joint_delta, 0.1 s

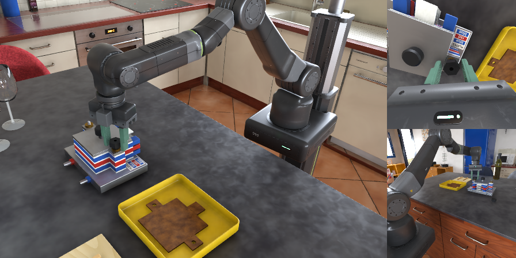R joints 10 57 40 0 83 153, 726 -188 115, 0 -1 -100, -28 96 -1, 43. Torso joints 529. Base. Camera 1164 431 628, -66 -54 -53, -65 76 4

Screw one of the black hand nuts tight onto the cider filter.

R500500501501499315500 B500500500
